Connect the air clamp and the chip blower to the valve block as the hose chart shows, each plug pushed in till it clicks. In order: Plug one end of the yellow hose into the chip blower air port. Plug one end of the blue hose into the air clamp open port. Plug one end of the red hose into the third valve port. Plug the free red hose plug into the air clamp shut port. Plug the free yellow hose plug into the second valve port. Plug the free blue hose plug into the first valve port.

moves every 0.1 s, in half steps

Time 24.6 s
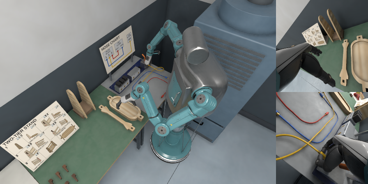C552 R524816588515595527444531423002t521535606i519558607m506545563e563703586 L477752421500600500599500513096t515512623i521394624m504394625e537749379

hold
R481498518
hold
hold
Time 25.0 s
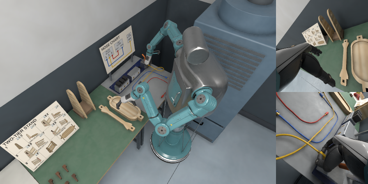C552 R524816588515595527445531423002t522535606i519558607m506545563e563703586 L478752421500600500599500513096t515512623i521394624m504394625e537749379

hold
R481498516
R479498517
R483498514
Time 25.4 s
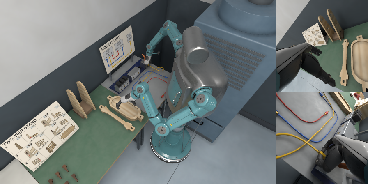C552 R523816589515595527445531423002t522535606i519558607m506545563e563703586 L477752421500600500599500513096t515512623i521394624m504394625e537749379

R485496516
R485498516
R485500516
R483504514
hold
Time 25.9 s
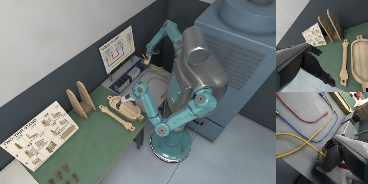C552 R523816589515595527445531423002t522535605i519558607m506545563e562703586 L478752421500600500599500513096t515512623i521394624m504394625e537749379

R482502512
R480502512
R480498512
hold
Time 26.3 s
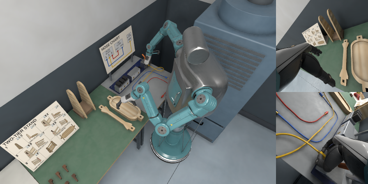C552 R523816589515595528445531423001t522535605i519558607m506544563e563703586 L478752421500600500599500513096t515512623i521394624m504394625e537749379

R483498514
R481500514
hold
hold
hold
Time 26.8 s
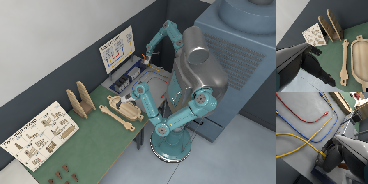C552 R523816589515595527445531423001t522535605i519558607m506544563e562703586 L478752421500600500599500513096t515512623i521394624m504394625e537749379

R486500511
R492500508
R497500505
R500500502
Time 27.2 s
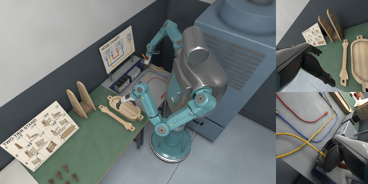C552 R523816589514595528444531423002t521535606i519558607m506545563e563702586 L477753421500600500599500513096t515512623i521394624m504394625e537749379

R500500502
R500500502
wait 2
R502500502
R502500500
R504500499
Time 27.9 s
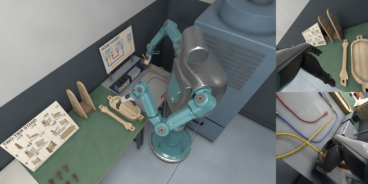C552 R523816589514595528444531423002t521535606i519558607m506545563e564702586 L477753421500600500599500513096t515512623i521394624m504394625e537749379

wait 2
Rt500510494i502489494
R502500502t501500500i500499500
Rt500499500i500501500
Rt500498500i500502500
Rt500498500i500502500
R500500500t500497500i500502500
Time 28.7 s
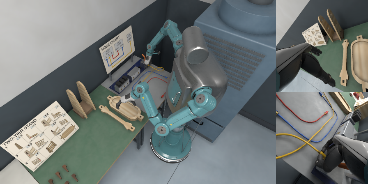C552 R523816589514595528444531423005t521533606i519561608m506545563e564702586 L477753421500600500599500513096t515512623i521394624m504394625e537749379

Rt499495501i499507500m500500502
Rt497496501i498507500m500499508
Ri499504500m500500508
Rt498499500m500500506
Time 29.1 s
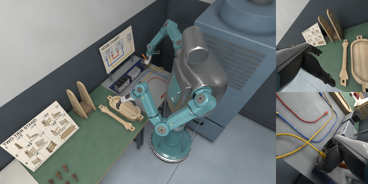C552 R524816589514595528444531423012t518528607i517567608m506544569e564702586 L477753421500600500599500513096t515512623i521394624m504394625e537749379

Ri500499500m500500507
Rm500501507
R500498500m500501508
R502490498
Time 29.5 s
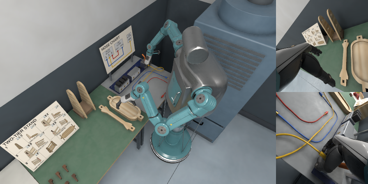C552 R524815589514595528444531423013t518528606i517567608m506544577e564702586 L477753421500600500599500513096t515512623i521394624m504394625e537749379

R507478492
R515464486500496500500m500501501e536472504
R524452480500490500500m500501497e544464503 Le504494499
R530450477498480502500m500500496
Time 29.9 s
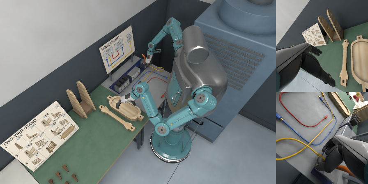C552 R526808586513595528446531422013t518528606i517567608m506545579e571697587 L477752422500600500599500513096t515512623i521394624m504394625e537748379

R534456476497468503500
R532468477495454503500m500499498
R530480477494446501500m500499498
R528486478494442501500
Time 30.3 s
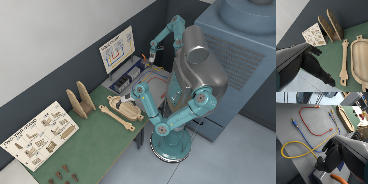C552 R533801581502596528471528408013t518528606i517566608m506544576e579693587 L477753421500600500599500513096t515512623i521394624m504394625e537748379

R530488477494440501500
R530490477494440501500
R528490480494440499500
R528488480494440499500
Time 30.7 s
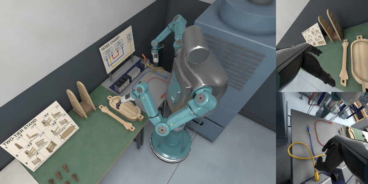C552 R538799576490597523513524404013t518528606i517566608m506544575e581692587 L477753421500600500599500513096t515512623i521394624m504394625e537748379

R529488481494440499500
R528490480493440497500
R528490480495442497500
R526490480495442497500
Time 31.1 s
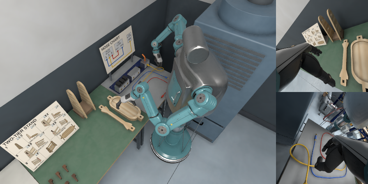C552 R544797572483598513552520417013t518528606i517566608m506544575e582691587 L477753421500600500599500513096t515512623i521394624m504394625e537748379

R526492480495440497500
R526496480495440495500
R528500480495440495500
R526506480497440495500
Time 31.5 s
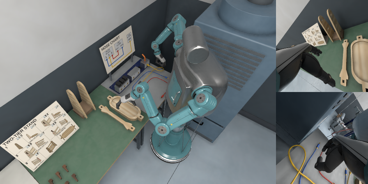C552 R550796567483598502583515446013t518528606i517566608m506544575e580691587 L477753421500600500599500513096t515512623i521394624m504394625e537748379

R526510480497442495500
R524514478497442495500
R526516478497440495500
R526518478499440494500e471522500
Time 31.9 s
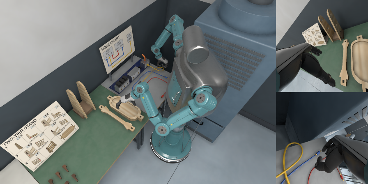C552 R555798563487599493598511486013t518528606i517566608m506544575e574693587 L477753421500600500599500513096t515512623i521394624m504394625e537748379

R526516480501442494500e473524500
R524516478501442494500
R524516478501440494500
R524516478501440494500
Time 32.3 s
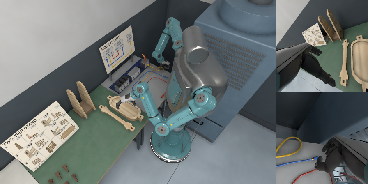C552 R561802558496599489596507529013t518528606i517566608m506544575e568698587 L477752421500600500599500513096t515512623i521394624m504394625e537748379

R524516478501442494500
R525516476503442493500
R525516476503442495500
R522514479503448495500
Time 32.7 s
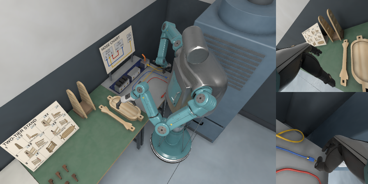C552 R566805554504599491575503566013t518528606i517566608m506544575e560706585 L477753421500600500599500513096t515512623i521394624m504394625e537748379

R519512484503456495500
R514508487502468498500
R508506492502480500500
R503502497
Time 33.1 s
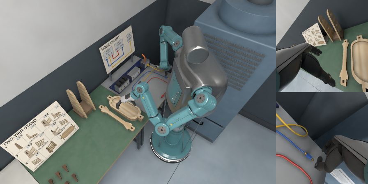C552 R569807551508599494557500582013t518528606i517566608m506544575e555712583 L477753421500600500599500513096t515512623i521394624m504394625e537748379

R502500500500498500500
hold
hold
hold
R497510503
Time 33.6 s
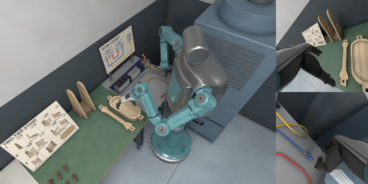C552 R570807551508599494556500583013t518528606i517566608m506544575e555712583 L477753421500600500599500513096t515512623i521394624m504394625e537748379

R491522506500498500500
R484538512500496500500
R481550514500494498500
R483556514e471530482
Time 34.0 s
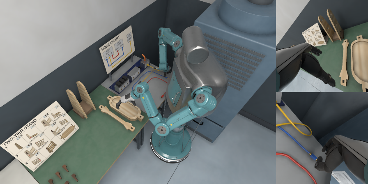C552 R567815553509599494554500584013t518528606i517566608m506544575e552716581 L477753421500600500599500513096t515512623i521394624m504394625e537748379

R486554511500498500500
R491542506
R498530502
R500520500
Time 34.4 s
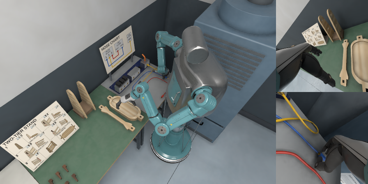C552 R565824554509599494553500585013t518528606i517566608m506544575e548721578 L477753421500600500599500513096t515512623i521394624m504394625e537748379

R500512500500498500500
hold
hold
hold
Rt500505500i501496501
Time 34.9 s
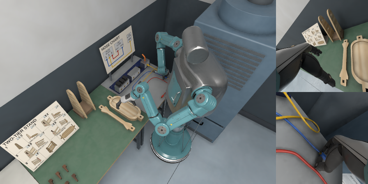C552 R565825554509599495553500585012t518528606i517566607m506544575e548722577 L477753421500600500599500513096t515512623i521394624m504394625e537748379

hold
Ri500496501
Ri500495500
Rt500502500i500495500
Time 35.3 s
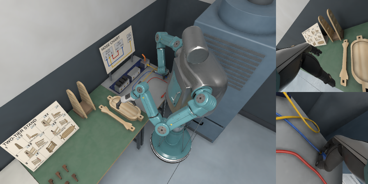C552 R565825555509599495553500585005t518532607i518561607m506544575e548722577 L477753421500600500599500513096t515512623i521394624m504394625e537748379

Rt500499500i500500501
Rt500506497i501494497m500500498
Rt502514492i503487492m500500497
Rt502520488i504481488m500500497
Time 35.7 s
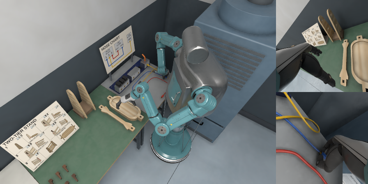C552 R565825554509599495553500585002t518534605i520558606m506544572e548722577 L477753421500600500599500513096t515512623i521394624m504394625e537748379

Ri503483489m500500497
Rt503520489i502482490m500500497
Rm500500497
Rm500500497
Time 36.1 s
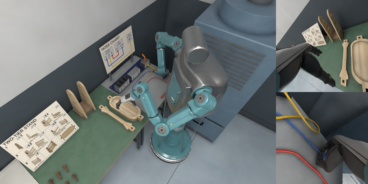C552 R565825554509599495553500585001t518535606i519558607m506544569e548722577 L477753421500600500599500513096t515512623i521394624m504394625e537748379

Ri504481488m500500497
hold
R500500500t502520487m500500497
R500496500
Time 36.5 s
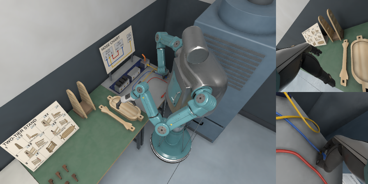C552 R565825554509599494553500585001t518535606i519558607m506544565e548722577 L477753421500600500599500513096t515512623i521394624m504394625e537748379

R500488500
R500476500m500501498
R498466500500504500500
R493462497500510500500
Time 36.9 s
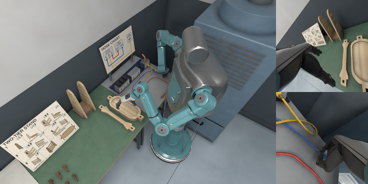C552 R565820554509599494554500584001t518535606i519558607m506545563e549719579 L477753421500600500599500513096t515512623i521394624m504394625e537748379

R489462496498520500500
R481466496498532502500
R474472495497544503500
R468478495497552505500
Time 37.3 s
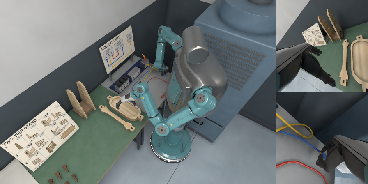C552 R560813553506599491574502568001t518535606i519558607m506545563e553712582 L477753421500600500599500513096t515512623i521394624m504394625e537748379

R466482493497556505500
R466482493497558505500
R465482491497558505500
R466482493497558505500
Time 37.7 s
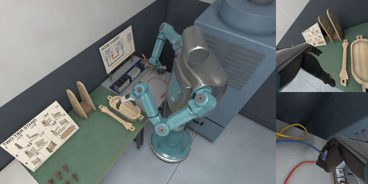C552 R553809551497599488594506532001t518535606i518558607m506545563e556707584 L477753421500600500599500513096t515512623i521394624m504394625e537748379

R465482491497558507500
R463482492499560506500
R465482491501560506500
R465484491501558506500
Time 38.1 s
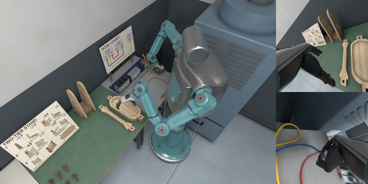C552 R545805550488599491599511490001t518535606i518558607m506545563e559703585 L477753421500600500599500513096t515512623i521394624m504394625e537748379

R465484491501558506500
R465486491501558506500
R465488491501558506500
R465494489501558506500
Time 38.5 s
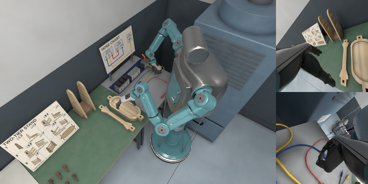C552 R538803548482598499585515450001t518535606i518558607m506545563e562701586 L477753421500600500599500513096t515512623i521394624m504394625e537748379

R465498489503558505500
R463502490503558505500
R463504490503558505500
R463504490505558503500
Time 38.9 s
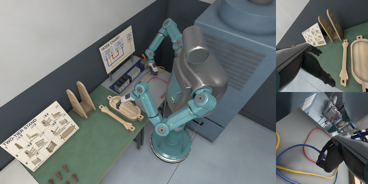C552 R530803546480598510557519420001t518535606i518558607m506545563e563700586 L477753421500600500599500513096t515512623i521394624m504394625e537748379

R465504489505558503500
R463504490505558503500
R463504488505558503500
R463504488506558501500
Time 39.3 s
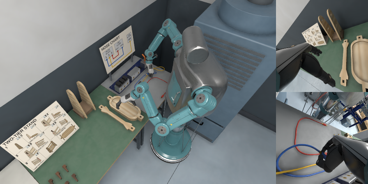C552 R522804544485597521519523405001t518535606i518558607m506545563e562701586 L477753421500600500599500513096t515512623i521394624m504394625e537748379

R463504490506560501500
R461504490506560501500
R461504490504560501500
R464504494504558499500
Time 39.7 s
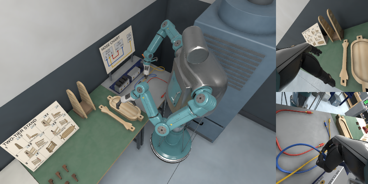C552 R515805543496596529478527406001t518535606i518558607m506545563e559702585 L477753421500600500599500513096t515512623i521394624m504394625e537748379

R465506499506558499500
R470506504506552499500
R477508505504546499500
R485506507502532500500
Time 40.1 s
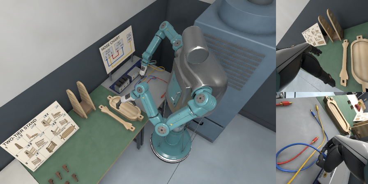C552 R509806543508595531448530420001t518535606i518558607m506545563e556705584 L477753421500600500599500513096t515512623i521394624m504394625e537748379

R491504506502520500500
R495500503500510500500
R498500500500504500500
hold
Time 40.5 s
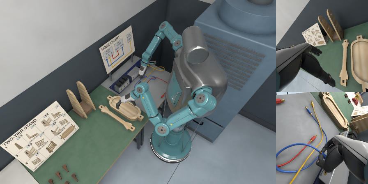C552 R508807544510595531443531424001t518535606i518558607m506545563e556705584 L477753421500600500599500513096t515512623i521394624m504394625e537748379

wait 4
R502500498
hold
hold
hold
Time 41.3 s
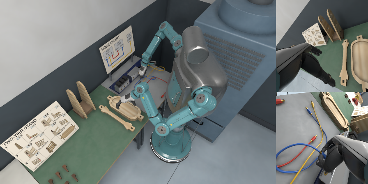C552 R509807544510595531443531424001t518535606i518558607m506545563e556705584 L477753421500600500599500513096t515512623i521394624m504394625e537748379

R499504506500500498500
R501510512
R500520520498500498500
R500530529497498497500
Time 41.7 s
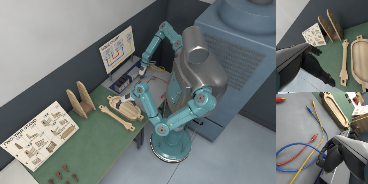C552 R509809546511595530443531424001t518535606i518558607m506545563e556706584 L477753421500600500599500513096t515512623i521394624m504394625e537748379

R499534533
R499532533497498497500
R500522527
R496514519
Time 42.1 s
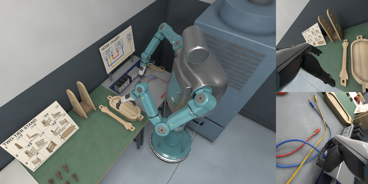C552 R509815552512595529445531422001t518535606i518558607m506545563e554708583 L477753421500600500599500513096t515512623i521394624m504394625e537748379

R494506511
R495502505
hold
hold
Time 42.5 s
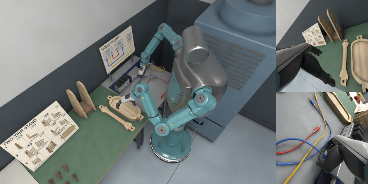C552 R508816554512595529445531422001t518535606i518558607m506545563e554708583 L477753421500600500599500513096t515512623i521394624m504394625e537748379

hold
R495500503
R489500506
R487500507
R489500506
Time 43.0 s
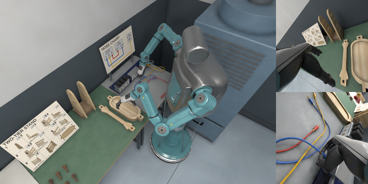C552 R506816555512595529445531422001t518535606i518558607m506545563e553709583 L477753421500600500599500513096t515512623i521394624m504394625e537748379

R490500508
R492500508
R493500506
R495500505
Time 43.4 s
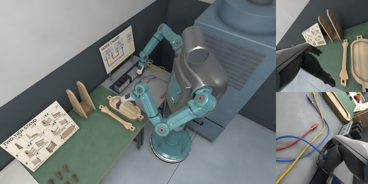C552 R504816556512595529445531422001t518535606i518558607m506545563e552709583 L477753421500600500599500513096t515512623i521394624m504394625e537748379

R495500505
R495500505
hold
hold
